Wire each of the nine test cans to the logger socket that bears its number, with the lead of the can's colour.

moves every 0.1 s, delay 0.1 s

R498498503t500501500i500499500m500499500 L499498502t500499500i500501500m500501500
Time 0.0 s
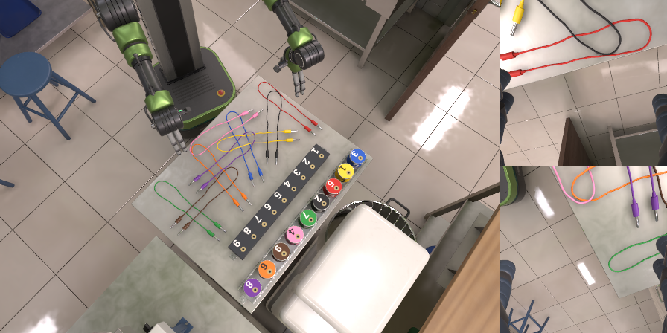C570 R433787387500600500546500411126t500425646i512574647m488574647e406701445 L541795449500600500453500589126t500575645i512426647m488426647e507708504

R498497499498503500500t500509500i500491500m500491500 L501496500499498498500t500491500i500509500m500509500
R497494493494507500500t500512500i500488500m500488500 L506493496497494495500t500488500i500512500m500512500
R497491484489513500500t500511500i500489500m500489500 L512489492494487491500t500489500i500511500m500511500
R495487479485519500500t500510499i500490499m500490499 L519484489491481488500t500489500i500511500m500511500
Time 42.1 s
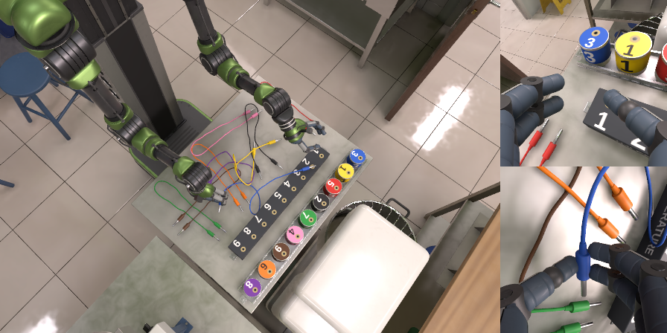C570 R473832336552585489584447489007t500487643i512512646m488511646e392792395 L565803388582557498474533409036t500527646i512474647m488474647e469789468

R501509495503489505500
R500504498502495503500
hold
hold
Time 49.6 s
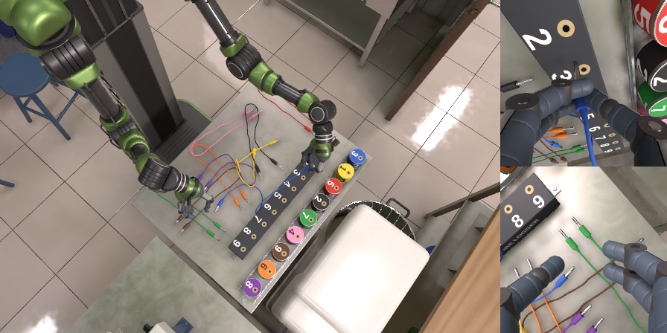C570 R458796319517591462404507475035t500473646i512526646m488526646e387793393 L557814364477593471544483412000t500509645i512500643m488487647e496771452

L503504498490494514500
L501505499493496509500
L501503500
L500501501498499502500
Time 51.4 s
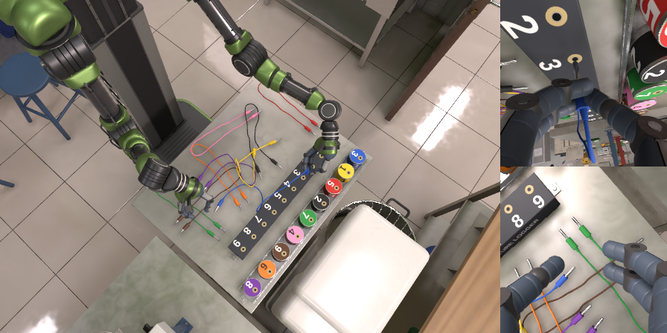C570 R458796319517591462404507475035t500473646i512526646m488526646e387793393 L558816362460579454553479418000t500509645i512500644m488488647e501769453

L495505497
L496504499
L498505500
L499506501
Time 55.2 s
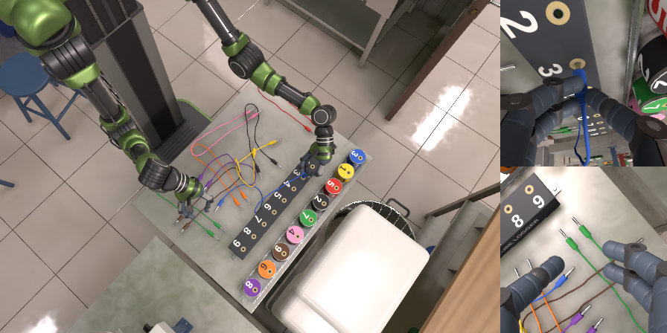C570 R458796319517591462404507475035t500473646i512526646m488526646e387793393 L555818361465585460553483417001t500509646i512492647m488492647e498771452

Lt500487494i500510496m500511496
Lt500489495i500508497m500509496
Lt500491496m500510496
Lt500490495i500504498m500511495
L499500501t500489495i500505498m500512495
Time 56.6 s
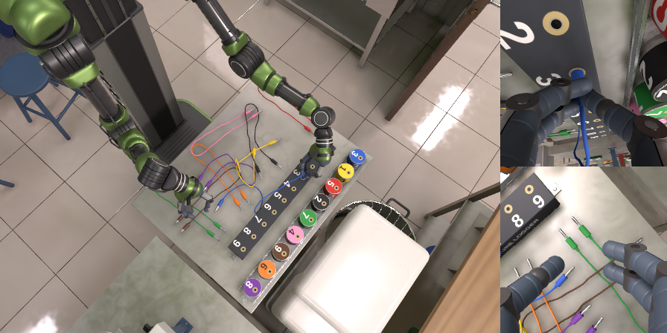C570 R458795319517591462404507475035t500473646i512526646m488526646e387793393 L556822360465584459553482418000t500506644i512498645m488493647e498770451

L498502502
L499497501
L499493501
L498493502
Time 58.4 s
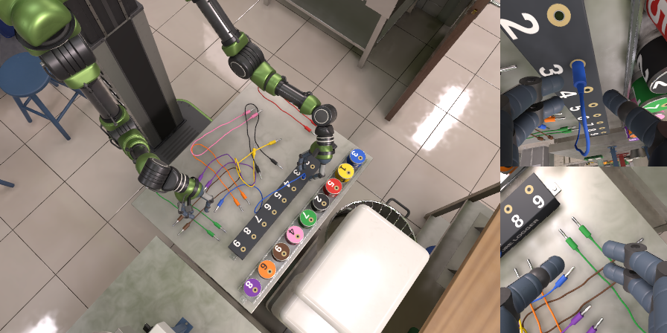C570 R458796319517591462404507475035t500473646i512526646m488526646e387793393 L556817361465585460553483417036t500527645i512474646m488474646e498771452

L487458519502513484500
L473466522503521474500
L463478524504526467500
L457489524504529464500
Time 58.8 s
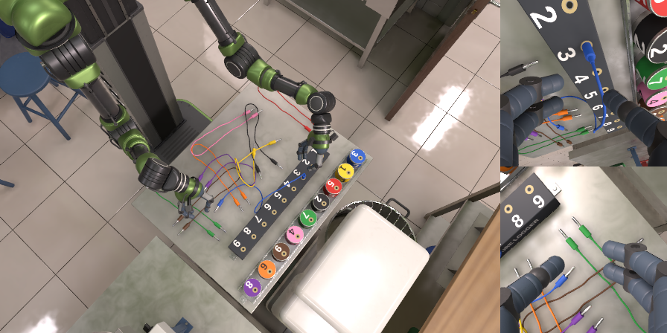C570 R458796319517591462404507475035t500473646i512526646m488526646e387793393 L552805368478591466535475410036t500527645i512474646m488474646e494775455

L455496524505530463500
L455502523505531462500
L457508523504530462500
L458514523504530463500
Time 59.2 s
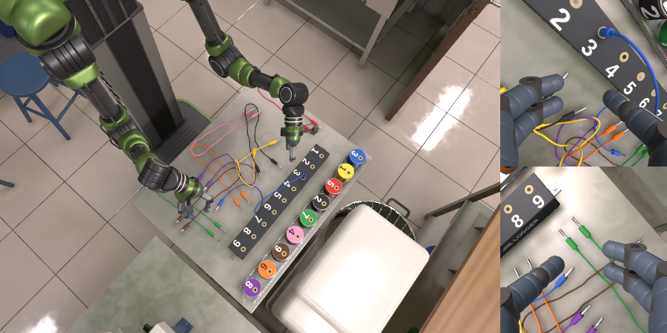C570 R458796319517591462404507475035t500473646i512526646m488526646e387793393 L538804376510596473490474404036t500527645i512474646m488474646e478785463

L460520522504530463500
L462525521505530462500
L464529520504531462500
L467532519504530462500
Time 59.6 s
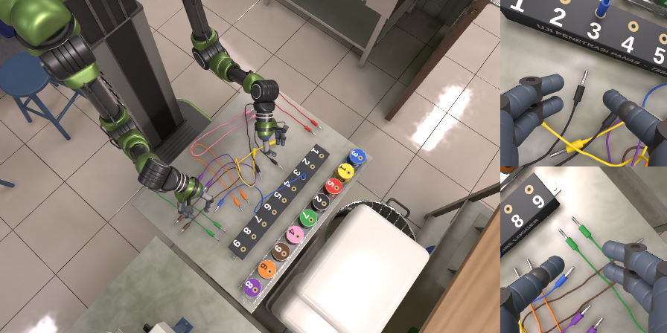C570 R458796319517591462404507475035t500473646i512526646m488526646e387793393 L527809382538587469454489412036t500527645i512474646m488474646e461793476

L471536517504530463500
L480539511504527467500
L492541502503522473500
L503536495502515481500
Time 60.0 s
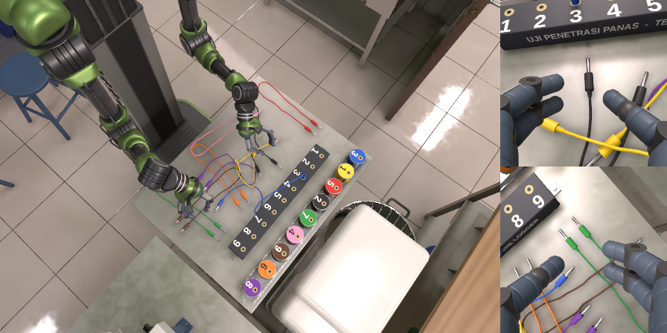C570 R458796319517591462404507475035t500473646i512526646m488526646e387793393 L517822388560565454427522436036t500527645i512474646m488474646e447795493

L507527492501509489500
L507516494
L504507497500502498500
hold
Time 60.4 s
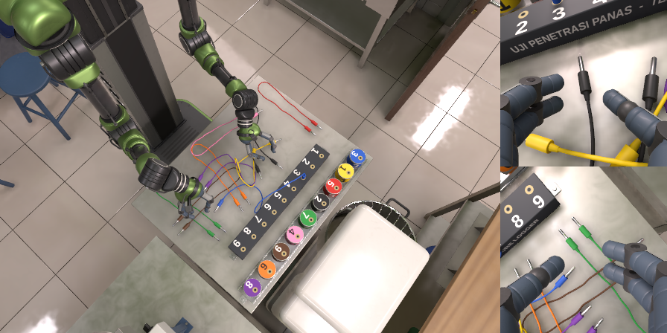C570 R458796319517591462404507475035t500473646i512526646m488526646e387793393 L519831385563558448424533444036t500527645i512474646m488474646e446794494

hold
hold
hold
L505506496500502500500t500496500i500503500m500504500
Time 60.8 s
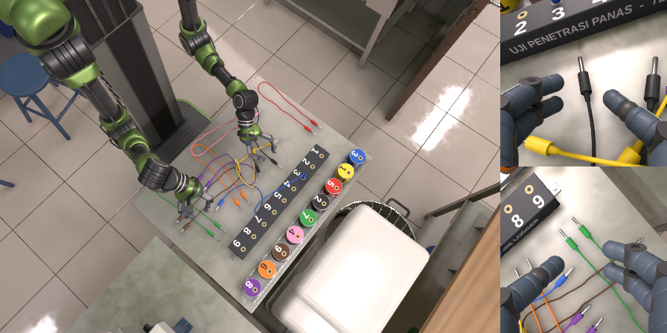C570 R458796319517591462404507475035t500473646i512526646m488526646e387793393 L519832385563557448424533445036t500527645i512474646m488474646e446794494

L511513491500503500500t500495500i500504500
L514517488500503500500m500504500
L513516489t500495500i500504500m500504500
L508511493t500495500i500504500m500504500
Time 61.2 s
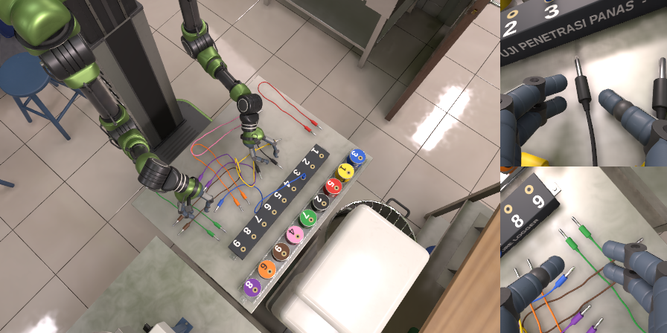C570 R458796319517591462404507475035t500473646i512526646m488526646e387793393 L523836382562557446422533447028t500522645i512477646m488477646e449795490

L504507498t500496500i500504500m500504500
L501506501t500497501i500504500m500504500
Lt500498501i500504500m500504500
Lt500498501i500504500m500504500
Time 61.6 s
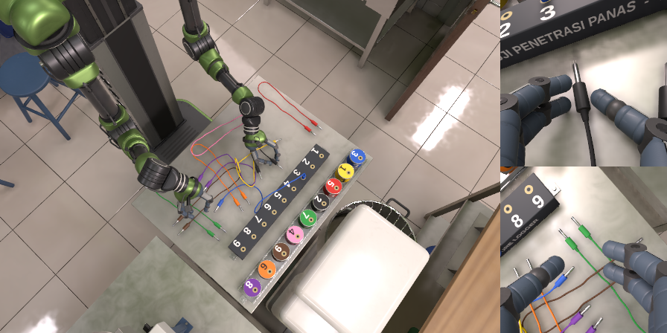C570 R457796319517591462404507475035t500473646i512526646m488526646e387793393 L524837380561557445422533447016t500515644i512481646m488482646e451794488

Lt500498501i500504500m500504500
Lt500498501i500504500m500504500
Lt500498501i500504500m500504500
Lt500503501i500504500m500499500
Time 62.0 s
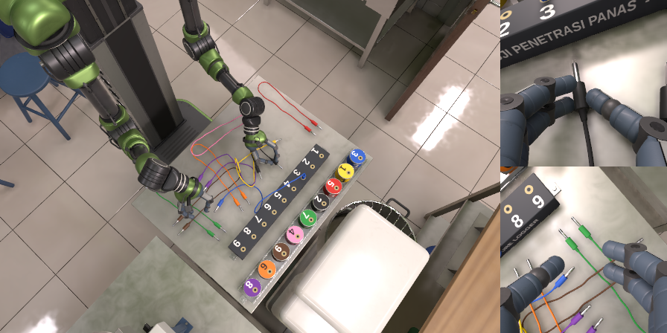C570 R458796319517591462404507475035t500473646i512526646m488526646e387793393 L524837380561557445422533447008t500511645i512486646m488485647e451794488

L500503502i500504501m500499500
Li500504501
Li500505500
Li500506500
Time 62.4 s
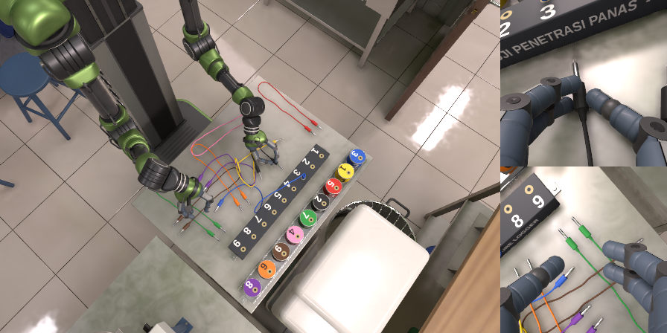C570 R458796319517591462404507475035t500473646i512526646m488526646e387793393 L525837380562557445422533447007t500511644i512490647m488484647e451794488

Lt500498499i500504498m500504499
Lt500489495i500509495m500511496
Lt500480490i500515492m500518493
Lt500480489i500514492m500520491
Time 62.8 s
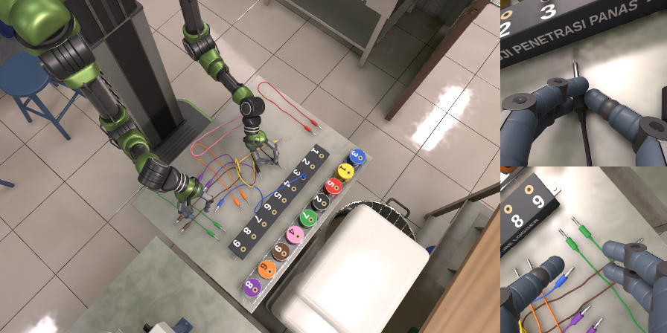C570 R458796319517591462404507475035t500473646i512526646m488526646e387793393 L525837380562557445422534447000t500508643i512497644m488485646e451794488

L498502502t500483491m500521491
L497501503500499501500m500522491
L495498505500498503500t500485492i500510495
L490493510500496506500m500522490
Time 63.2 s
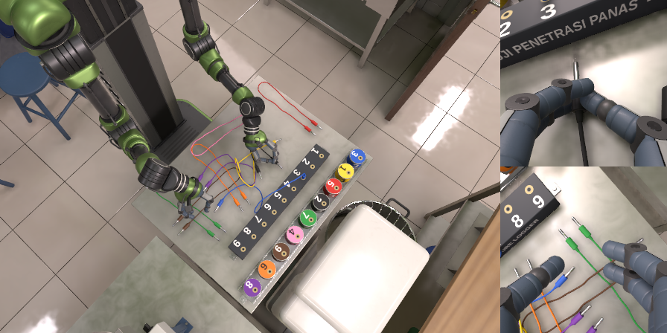C570 R458796319517591462404507475035t500473646i512526646m488526646e387793393 L524837380562557446422533447000t500505642i512500643m488484647e451794488

L484486514499493510500
L482475516498488515500t500490495i500506497m500518492
L483466517498484521500t500496499i500501500m500513495
L492456513498479527500t500497500i500501500m500512496
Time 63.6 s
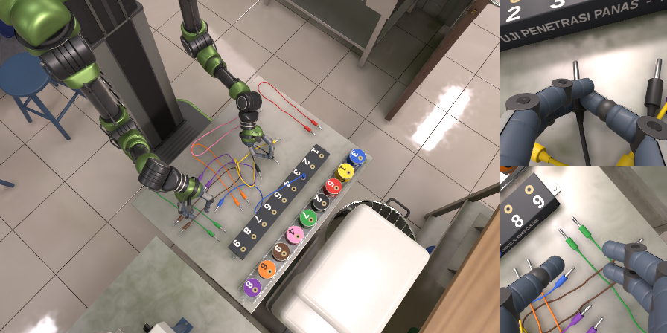C570 R458796319517591462404507475035t500473646i512526646m488526646e387793393 L520832385559564451424523439000t500506642i512500643m488485647e448795491

L505448506497476531500
L517443499497474534500t500492497i500503498m500513495
L524441495497474534500t500493497i500502499m500511496
L529443493497474535500
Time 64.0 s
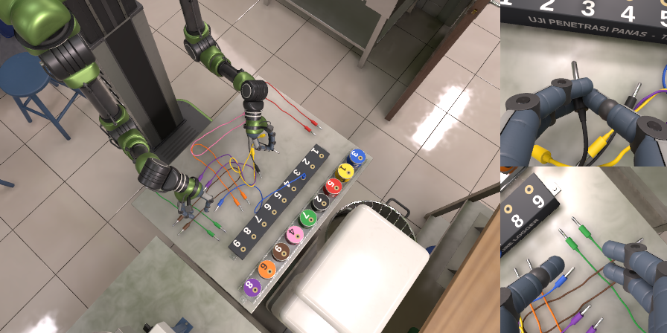C570 R458796319517591462404507475035t500473646i512526646m488526646e387793393 L521816387544582463441496420000t500508644i512500644m488486647e452794487

L534447491497474535500
L542456489497474535500
L550469487497474534500
L557481486497474534500
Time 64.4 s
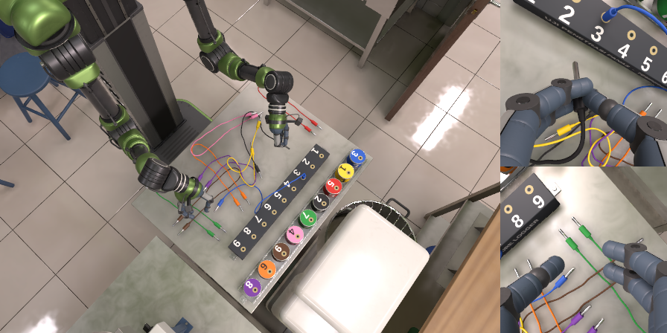C570 R458796319517591462404507475035t500473646i512526646m488526646e387793393 L533799383517594470474475407000t500508644i512500644m488485647e469790471

L561490485497474534500
L562497485497474534500t500492497i500503499m500513495
L562504485497474534500t500490496i500505498m500515494
L555515487497474532500t500488494i500507497m500517493
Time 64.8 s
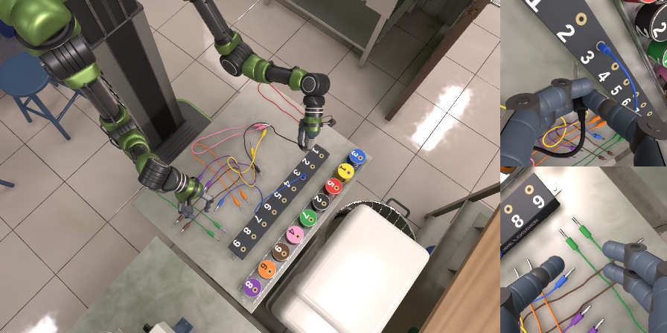C570 R458796319517591462404507475035t500473646i512526646m488526646e387793393 L553796377487594468514470406000t500508644i512500644m488485647e489780461

L543528490497476529500t500485493i500509496m500519492
L528538494498480523500t500483491i500510495m500521491
L514542497498486516500t500482490i500511494m500522490
L505537499499492509500
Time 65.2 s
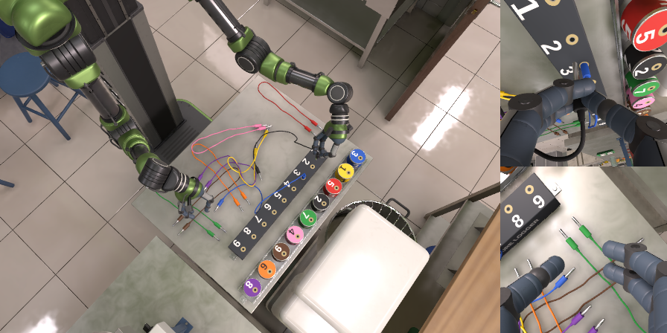C570 R458796319517591462404507475035t500473646i512526646m488526646e387793393 L567805374466585460547478415000t500507643i512501644m488485647e503769457

L500528501499496504500t500482490m500523489
L499516501
L499508501500499500500t500487494i500507496m500519492
Lt500493497i500502498m500515494
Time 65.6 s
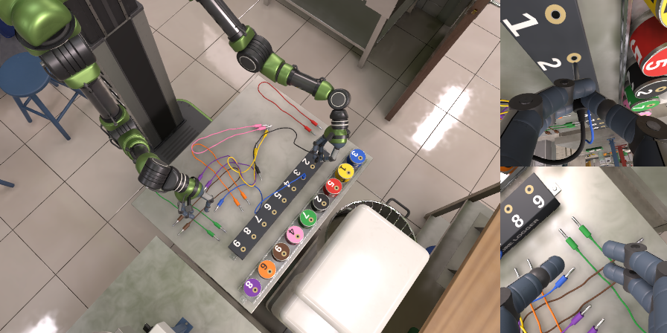C570 R458796319517591462404507475035t500473646i512526646m488526646e387793393 L568814373463582457553481417000t500506643i512502643m488485647e505768457

Lt500495498i500501499m500513495
hold
hold
L498502500500500501500
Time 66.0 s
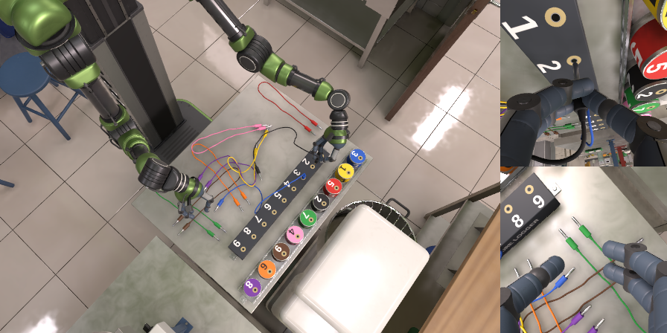C570 R458796319517591462404507475035t500473646i512526646m488526646e387793393 L568815373463583457553481418000t500508644i512500644m488486647e505768457

L497505499499499501500
L495506498
L494506497
L495505497500500500500
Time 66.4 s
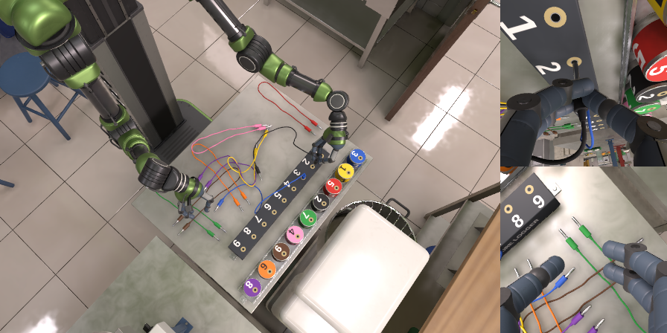C570 R458796319517591462404507475035t500473646i512526646m488526646e387793393 L567816373463582456554481418000t500508644i512500644m488486647e505768457

L496505498
L497505500
L498504501
L499503501
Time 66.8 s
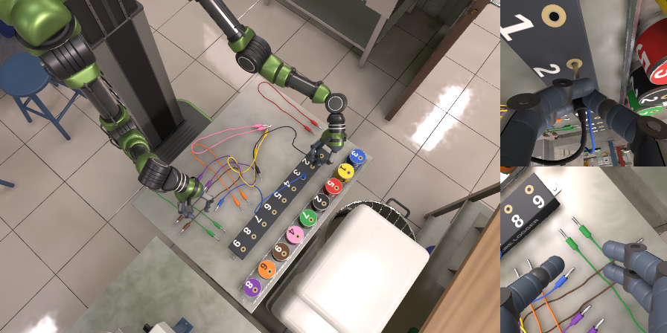C570 R458796319517591462404507475035t500473646i512526646m488526646e387793393 L566818372463582456554481418000t500508644i512500644m488486647e504768456

hold
hold
hold
L499501501
L499503501
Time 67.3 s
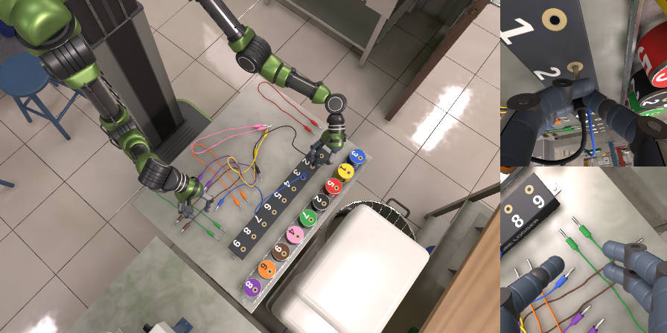C570 R458796319517591462404507475035t500473646i512526646m488526646e387793393 L566819372463582456554481418000t500508644i512500644m488486647e504768456

L499505501
L499505501
L499505501
L499506501t500491496i500504498m500515494
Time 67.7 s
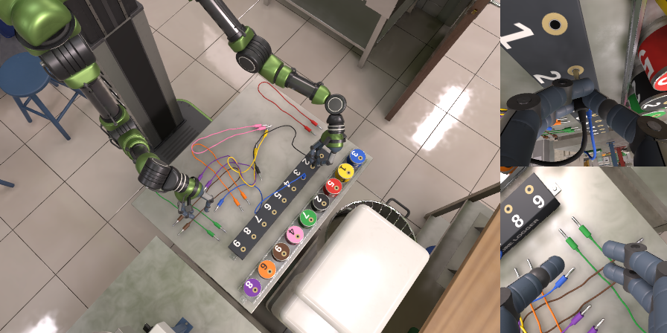C570 R458796319517591462404507475035t500473646i512526646m488526646e387793393 L566821372463582456554481418000t500508644i512500644m488486647e504768456

L499508501t500488495i500506497m500516493
L499509501t500486493i500508496m500518492
Lt500484492i500509495m500519491
Lt500482490i500510494m500521490
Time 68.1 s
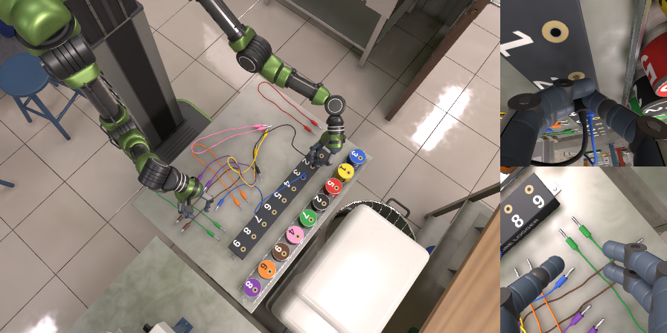C570 R458796319517591462404507475035t500473646i512526646m488526646e387793393 L566823372463582456554481418000t500507644i512501643m488487646e505767456

Lt500481490i500511494m500522490
hold
hold
L498501500t500491496i500505498m500511496
L498499500t500500499i500499500m500501500
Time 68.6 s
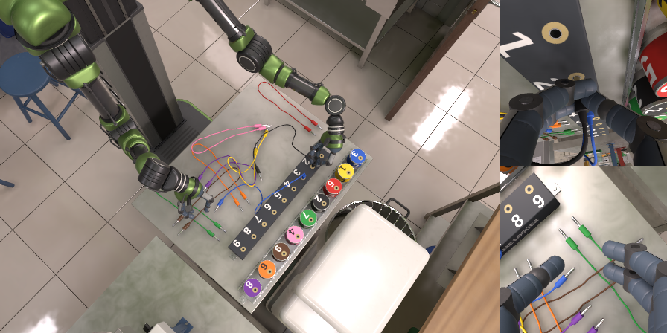C570 R458796319517591462404507475035t500473646i512526646m488526646e387793393 L567823372463582456554481418000t500507643i512503643m488487646e505767456

L497495500501500499500t500502500i500498500m500499500
L496491500503500498500t500502500i500497500m500497500
L495488500503500497500t500503500i500496500m500497500
L495487500503500497500
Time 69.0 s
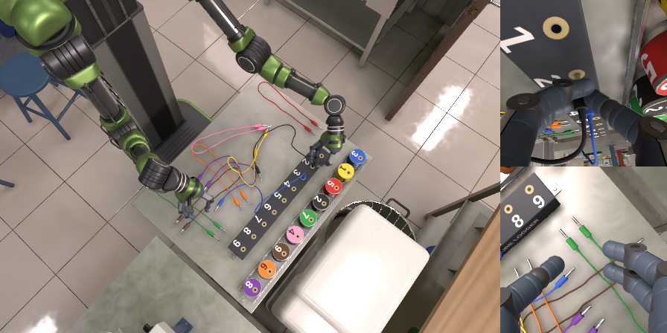C570 R458796319517591462404507475035t500473646i512526646m488526646e387793393 L566821372464583458554482418000t500509644i512500643m488484647e504768456

L496490500
Lm500501500
L499497501501500500500t500501500i500493501m500503499
Lt500503501i500490502m500503500
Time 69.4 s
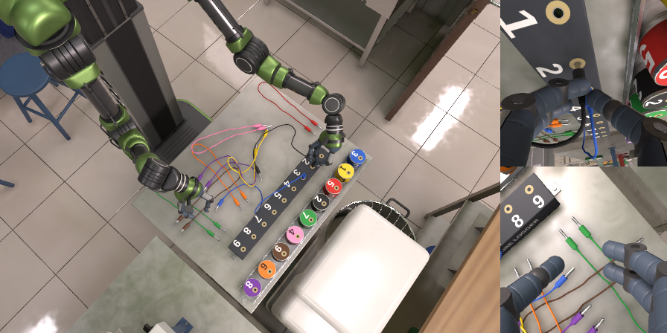C570 R458796319517591462404507475035t500473646i512526646m488526646e387793393 L565819372465585459554482417004t500511644i512497643m488482647e502770456

Lt500504502i500490503
L499499500i500493502
Lt500498501i500501501m500504500
Lt500496500i500503501m500505500
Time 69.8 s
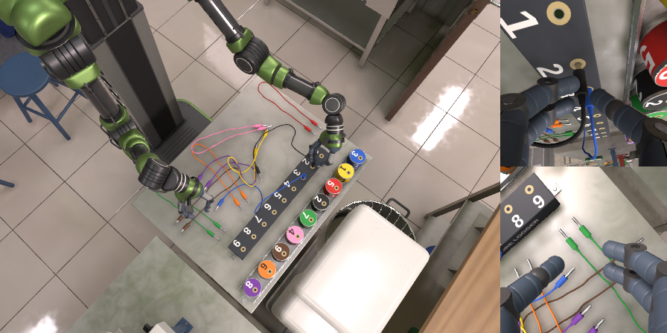C570 R458796319517591462404507475035t500473646i512526646m488526646e387793393 L565819372465585460554483417011t500515645i512487646m488485647e502769456

Lt500495500
Lt500495500i500504500m500505500
Lt500496500i500505500m500505500
Lt500495500i500503500m500505500
